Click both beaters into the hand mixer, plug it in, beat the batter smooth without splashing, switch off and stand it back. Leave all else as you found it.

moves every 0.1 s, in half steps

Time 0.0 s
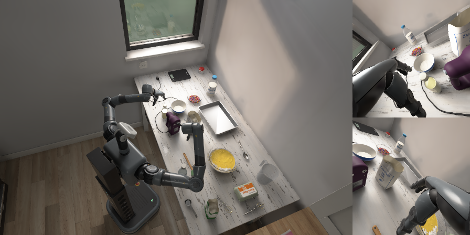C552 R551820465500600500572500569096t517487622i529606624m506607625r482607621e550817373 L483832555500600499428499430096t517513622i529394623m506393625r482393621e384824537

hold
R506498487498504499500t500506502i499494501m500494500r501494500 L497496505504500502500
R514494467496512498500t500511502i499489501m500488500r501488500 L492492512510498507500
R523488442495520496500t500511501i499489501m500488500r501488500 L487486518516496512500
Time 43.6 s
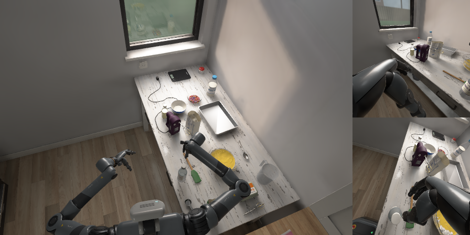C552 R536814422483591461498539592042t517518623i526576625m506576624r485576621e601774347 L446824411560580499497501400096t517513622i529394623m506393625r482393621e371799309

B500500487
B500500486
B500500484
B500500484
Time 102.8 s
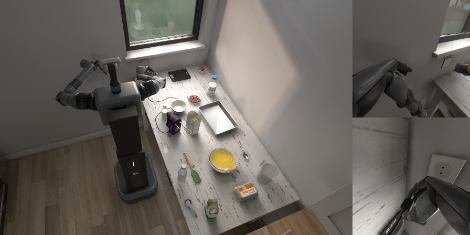C552 R463862683584550522461529587032t516518624i525568624m506566624r486543556e485805584 L359820639559580511517500402096t517513622i529395624m506393625r482393621e308799524

R484496497487480472500e489488510
R484496497487478472500
R484494497486478474500
R485494495486478474500
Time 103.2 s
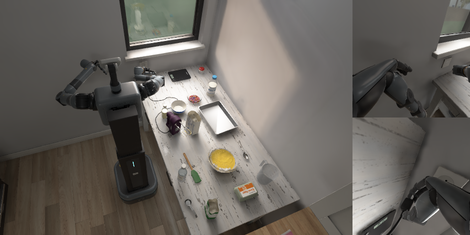C552 R460861682588536530455544578032t516518624i525568624m506566624r486543556e482803586 L359820639559580511517500402096t517513622i529395624m506393625r482393621e308799524

R485496495486480474500
R485496495486480474500
R484496497486478474500
R484496497489478473500
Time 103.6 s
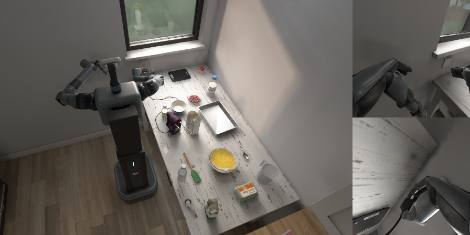C552 R456860682588520543455563563032t516518624i525568624m506566624r486543556e481802587 L359820639559580511517500402096t517513622i529395624m506393625r482393621e308799524

R485496495489478473500
R485496495486478474500
R486494496486478474500
R486494496486478474500
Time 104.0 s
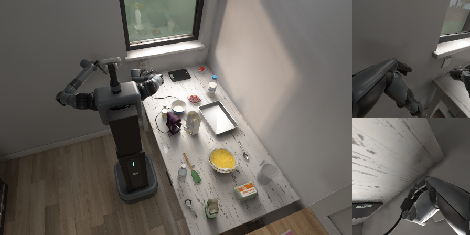C552 R453858682582507556460577549032t516518624i525568624m506566624r486543556e480801587 L359820639559580511517500402096t517513622i529395624m506393625r482393621e308799524

R486496496486480474500m500484494
R486494496488480474500
R487494494489478473500
R488494497487478472500
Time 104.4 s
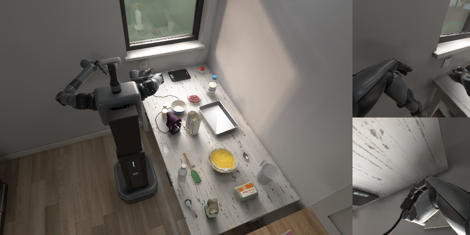C552 R450857681573497569470589535032t516518624i525568624m506566624r486543556e480799588 L359820639559580511517500402096t517513622i529395624m506393625r482393621e308799524

R488494497486480474500
R488494497486480474500
R488494497487478472500
R488494497487478472500
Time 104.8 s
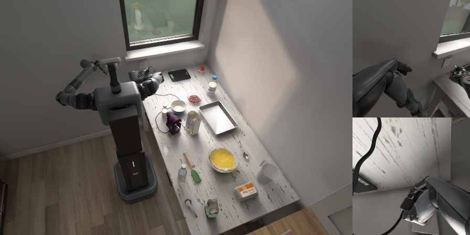C552 R447855681559491580485596522032t516518624i525568624m506566624r486543556e480798589 L359820639559580511517500402096t517513622i529395624m506393625r482393621e308799524

R486492496488478474500
R487492494488478474500
R489494495486480474500
R490494498488482474500e501482507
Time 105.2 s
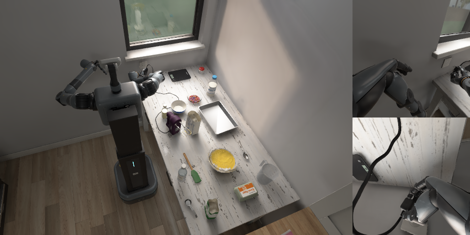C552 R444854680546489588500599512032t516518624i525568624m506566624r486543556e481795590 L359820639559580511517500402096t517513622i529395624m506393625r482393621e308799524

R489492499491482478500
R492496498492486483500
R496496498494490489500
R498498499496496494500
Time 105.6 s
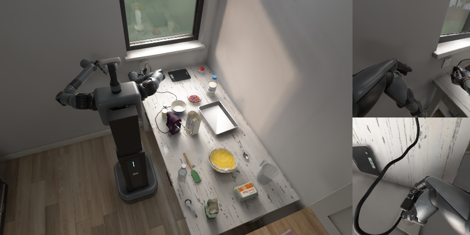C552 R442853680534489594512599507032t516518624i525568624m506566624r486543556e481792591 L359820639559580511517500402096t517513622i529395624m506393625r482393621e308799524

hold
hold
hold
R496500514501500498500
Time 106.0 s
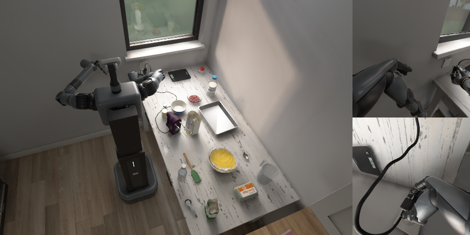C552 R441853681534489593513599507032t516518624i525568624m506566624r486543556e481792591 L359820639559580511517500402096t517513622i529395624m506393625r482393621e308799524

R492500527501498498500
R488500534503498499500
R488500534
R489500528503500499500
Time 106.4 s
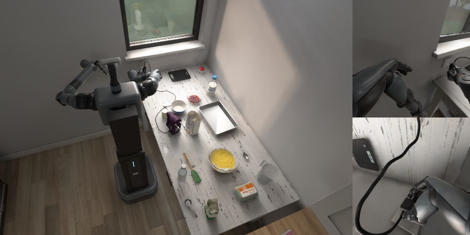C552 R439853688533487593514599508032t516518624i525568624m506566624r486543556e475794592 L359820639559580511517500402096t517513622i529395624m506393625r482393621e308799524

R490500522
R492500516
R495500515
R497500516
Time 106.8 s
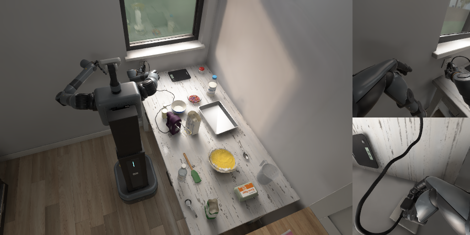C552 R437853691533486593514599509030t516520624i525568624m506566624r486543556e470795591 L359820639559580511517500402096t517513622i529395624m506393625r482393621e308799524

R495500520
R495500524
R495500524
R498500519
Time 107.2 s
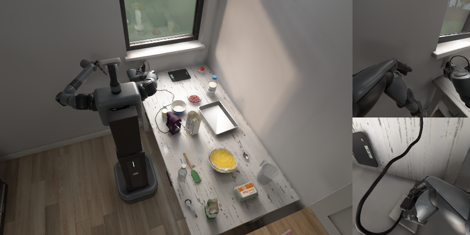C552 R437853693534486593515598510030t516520624i525568624m506566624r486543556e467796591 L359820638559580511517501402096t517513622i529395624m506393625r482393621e308799524

Rm500483492
hold
hold
R499500517497498501500
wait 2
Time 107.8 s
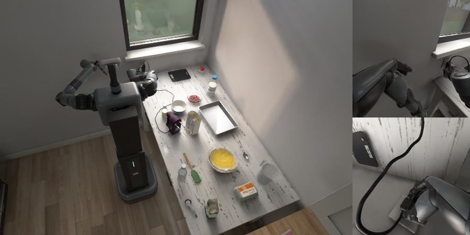C552 R437853693533486593515598509030t517520624i525568624m506566624r486543556e466796591 L359820638559580511517501402096t517513622i529395624m506393625r482393621e308799524

R499500526t505544482i498479493m500481491
R498498532t506547479i498477492m500479490
R498498532t506548478
hold
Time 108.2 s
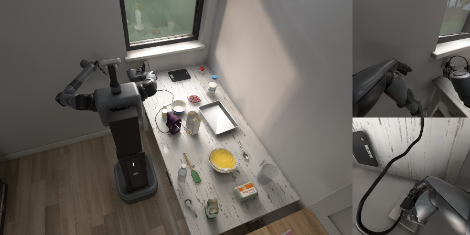C552 R437853693533486593515598510030t517520623i525568624m506566624r486543556e465797591 L359819637559580511517501402096t517513622i529395624m506393625r482393621e308799524

R499498530497496501500t506548478
R500500529497494501500
R501498522499494502500
R501498522496494503500
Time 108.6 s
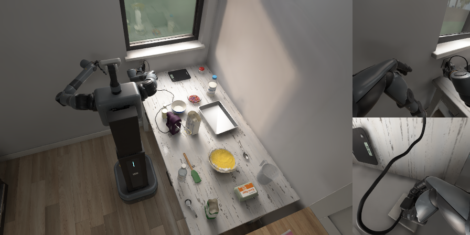C552 R436853694531486594515598510030t517521623i525568624m506566624r486543556e466796591 L359820638559580511517501402096t517513622i529395624m506393625r482393621e308799524

R500498524497494501500
hold
R500498524499500502500
R498498523501502503500
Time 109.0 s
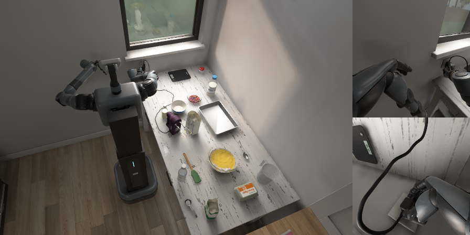C552 R437853694529485594514598511030t517521623i525568624m506566624r486543556e467796591 L359820638559580511517501402096t517513622i529395624m506393625r482393621e308799524

R498498523501504503500
R498498523501502503500
R498498523503502504500
R498498523503502504500
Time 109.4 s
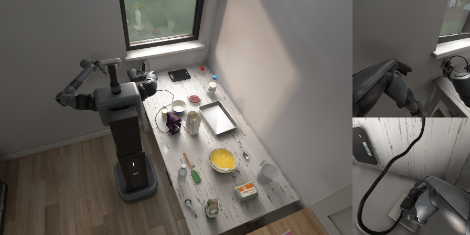C552 R436853694532484593514598512030t516521623i525568624m506566624r486543556e465797591 L359820638559580511517501402096t517513622i529395624m506393625r482393621e308799524

hold
hold
R498498523500502500500
R498498523497504501500
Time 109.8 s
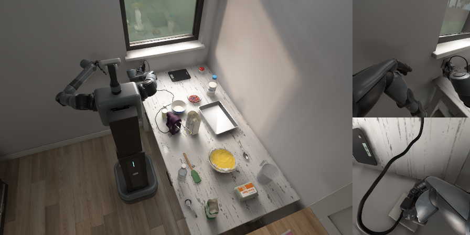C552 R436853694534484593514598512030t516520623i525568624m506566624r486543556e464797590 L359820638559580511517501402096t517513622i529395624m506393625r482393621e308799524

R498498523496502500500
R500498524496502500500
R500498524496504500500
hold
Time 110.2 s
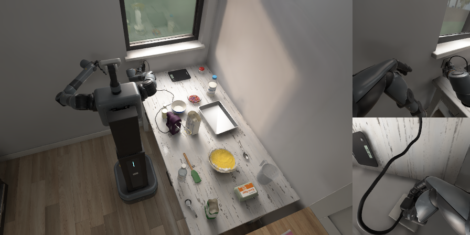C552 R436853694536485592515598510030t517521623i525568624m506566624r486543556e462798590 L359820638559580511517501402096t517513622i529395624m506393625r482393621e308799524

R500498524497502501500
hold
R501498522496498500500
R501498522493496501500
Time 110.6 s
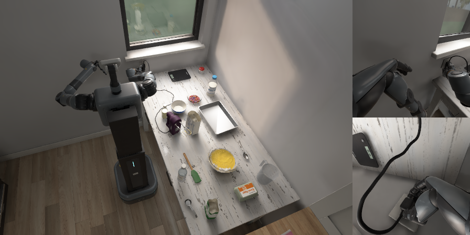C552 R436853694536486592516598509030t517521623i525568624m506566624r486543556e462798590 L359820638559580511517501402096t517513622i529395624m506393625r482393621e308799524

R501498522493496501500
R501498522493496501500
R500498524493496501500
R502498525493496501500
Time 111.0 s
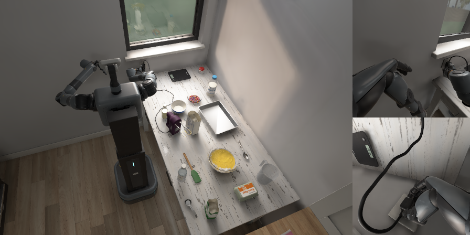C552 R436853694534488593516598507030t518521623i526569625m506566624r486543556e464797591 L359820638559580511517501402096t517513622i529395624m506393625r482393621e308799524

hold
R502500525
R502500525497500501500
R500500524499500502500
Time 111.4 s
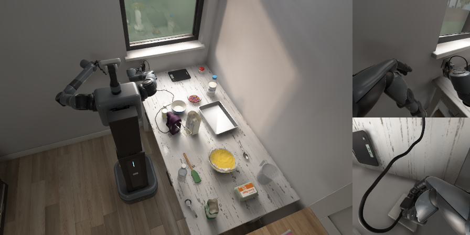C552 R436853694533487594517598508030t518521623i526569625m506566624r486543556e464797591 L359820638559580511517501402096t517513622i529395624m506393625r482393621e308799524

R500500524500498504500
R500500524500498504500
hold
hold
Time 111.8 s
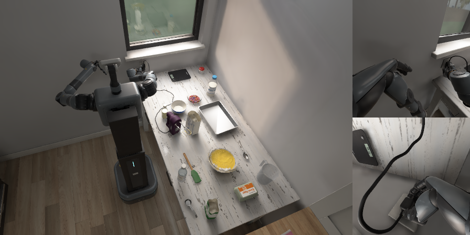C552 R436853694533486593515598509030t517521623i526569625m506566624r486543556e464797591 L359820638559580511517501402096t517513622i529395624m506393625r482393621e308799524

hold
R499502513499500502500t502526493i499487497m500488496
R498502504500500500500t499500500i500499500m500499500
R497502501t500499500i500501500m500501500
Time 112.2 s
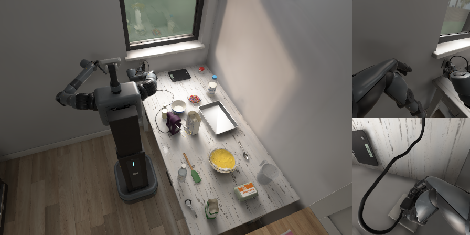C552 R436853694533486593516598509033t517519624i526569625m506567624r486543556e465797591 L359820639559580511517500402096t517513622i529395624m506393625r482393621e308799524

R498500499t500499500i500502500m500502500
R504498486t500500499i500503500m500503500
R509498471t500499499i500503500m500503500
R514496465t500498499i500503500m500503500e542484504
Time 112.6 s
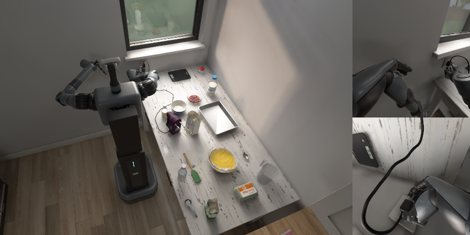C552 R437853690533486594515598509037t518517623i526572625m506570624r486543556e470796591 L358820639560580511518500402096t517513622i529395624m506393625r482393621e308799524

R521492470i500501500r500499502 L504498500
R522480486t500502501i500499500r500499505
R518474500t499504501r500500506
R508478511r500499505
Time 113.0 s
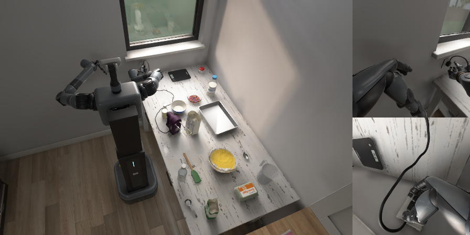C552 R441849688533486593515598509037t517519623i526572625m506572625r487542561e477792592 L359820639559580511517500402096t517513622i529395624m506393625r482393621e308799524

R499490515t499503500r500499505
R494496517t500502500r500499504 L496500498
R494498517r500499503
R495496520
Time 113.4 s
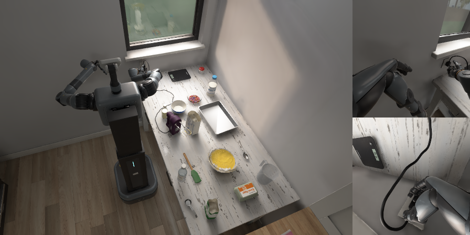C552 R442849690533487593516598508034t517521624i526572625m506570623r487540566e476792592 L359820638559580511517501402096t517513622i529395624m506393625r482393621e308799524

R495494524m500502502
R493494525m500503502
Rm500504503 L497506507
Rm500504504 L497506507
Rm500505505
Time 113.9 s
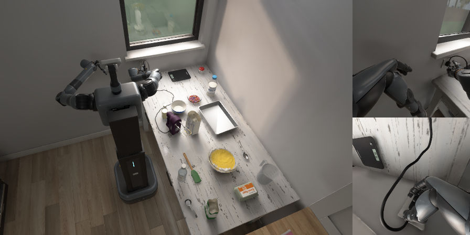C552 R442849690534488593516598507033t517521624i526572625m506570622r487540566e475792592 L360820638559580511517501401096t517513622i529395624m506393625r482393621e308799524

hold
Rm500506505
R492492521t500497500i500503500m500510505 L493504506
R497494507t500492500i501509500m500518505r500500501 L480498491493496501500
R499496488t500489500i501511500m500523504 L464492472485492504500
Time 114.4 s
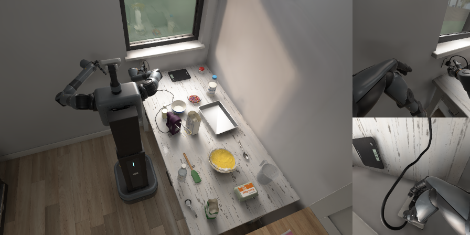C552 R441848689533487594516598508039t517519624i526575625m506572624r487540566e476792592 L358819637559580510519499402096t517513622i529395624m506393625r482393621e307799522

R501500470m500523502 L449482454478490505500
R500500449t500501500i500499500m500508500 L437474437473488505500
R494494424501498503500t500498500i500502500m500497498 L434468425471488506500
R485490409498494504500t500493500i501507500m500497498 L434466420470488508500
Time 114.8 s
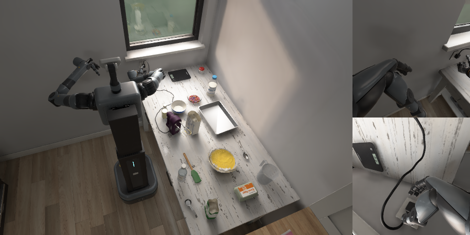C552 R440848679532487594515599508056t517513624i527581625m506590627r487540567e483791592 L344815624555584500528482406096t517513622i529395624m506393625r482393621e300792514

R475490422491486509500t500486500i501514500m500505498 L431468421468486507500
R463492447486478516500t500482500i501515500m500512499e539476496 L429470425468486507500e474448461
R456492466485474517500t500482498i501516499m500516499 L428472428468488507500e475446459
R457494473485472517500t500487498i501511499m500513500 L426472428468486507500
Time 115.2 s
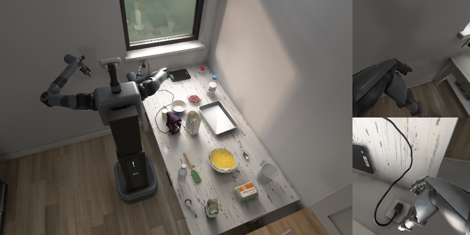C552 R434847667521496598506600502084t516496624i528596625m506597625r487540567e492786590 L331809609551585488538466414096t517513622i529395624m506393625r482393621e293781505

R459494474483470518500i501507499m500507500 L426470423468486507500
R460492472483470518500 L428470422470486508500
R457490473483470518500 L433472426472488507500
R459492474483472518500 L439476436473490505500
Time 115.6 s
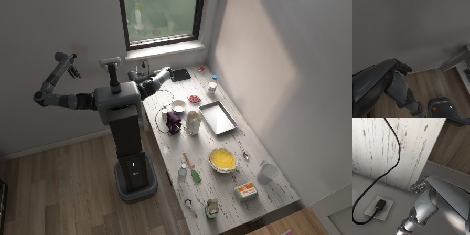C552 R424846661499510599493599490096t516487622i529604624m506607625r487540567e499782588 L316804592549584475549450428096t517513622i529395624m506393625r482393621e291772497

R460494477485472517500 L452482451478492505500
R459496479485470517500 L466486469485494504500
R460494477483470518500 L482492483
R463492476483472518500 L494496493497500501500
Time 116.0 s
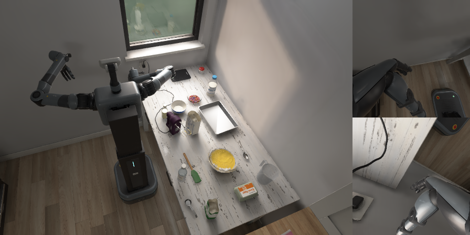C552 R413845655473522594483595473096t516487622i529604624m506607625r487540567e503778587 L306800582548581467554443438096t517513622i529395624m506393625r482393621e290768494

R465496477483474517500 L501500498
R469496481487476514500
R474496485489482510500 L499500502
R481498489492486507500
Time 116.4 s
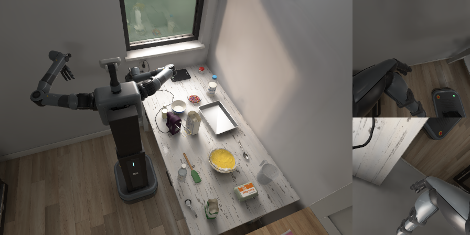C552 R405844650455527585478589460096t516487622i529604624m506607625r487540567e504774587 L306800582548581466554443439096t517513622i529395624m506393625r482393621e290768494

R491500496496492505500
R498500499
hold
hold
hold
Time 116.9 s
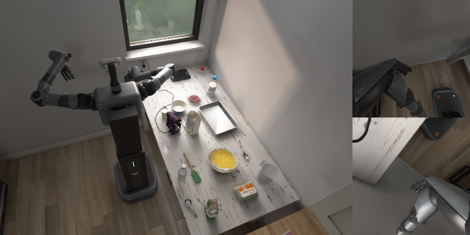C552 R404844650451528583478588458096t516487622i529604624m506607625r487540567e504774587 L306800582548581466554443439096t517513622i529395624m506393625r482393621e290768494

Rr500500501
Rr500499513
Rr500509537
Rr497544552
Rr495561541
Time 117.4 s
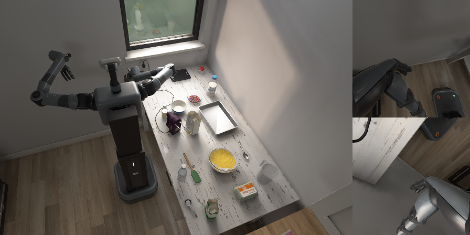C552 R404844650451528583478588458096t516487622i529604624m506607625r487549605e504774587 L306800582548581466554443439096t517513622i529395624m506393625r482393621e290768494

Rr496552517
Rr498528501
Rr499514498
hold
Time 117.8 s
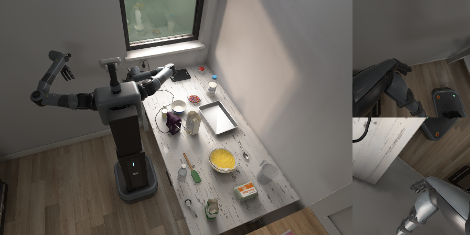C552 R404844650451528583478588458096t516487622i529604624m506607625r482603622e504774587 L306800582548581466554443439096t517513622i529395624m506393625r482393621e290768494

R500490500e500488500 L500490500e500488500
R500476500e500472500 L500476500e500474500
R500460500e500458500 L501460498e500458500
R501450498e503452499 L501450498e500452500
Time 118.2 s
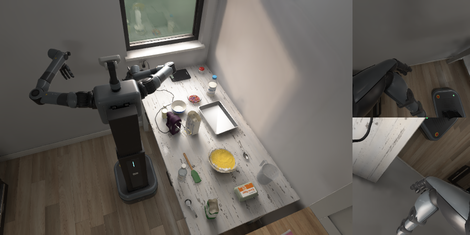C552 R404839650451528583478588458096t516487622i529604624m506607625r482607621e504768587 L306795582548581466554443439096t517513622i529395624m506393625r482393621e290763494

R501442498e503446499 L501442498e501450503
R500446500e502448501 L500446500e501454503
R500460500e500460500 L500460500e499462502
R500464500e500464500 L500466500e500464500
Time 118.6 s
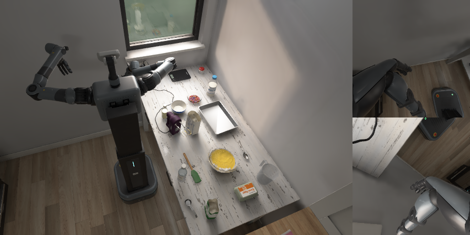C552 R404829650451528583478588458096t516487622i529604624m506607625r482607621e504758587 L306785582547581466554443439096t517513622i529395624m506393625r482393621e290753494

R500464500e500464500 L502466501e500464500
R500468500e500468500 L500468500e500466500
R500480500e498478499 L501480498e501472498
R500494500e498490499 Le498486499
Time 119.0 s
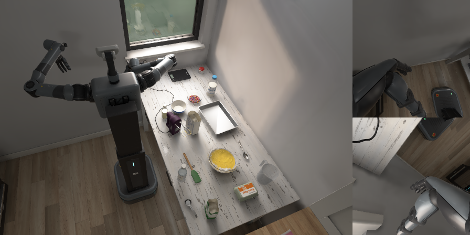C552 R404822650451528583478588458096t516487622i529604624m506607625r482607621e504751587 L306777582548581466554443439096t517513622i529395624m506393625r482393621e290746494

hold
hold
hold
hold
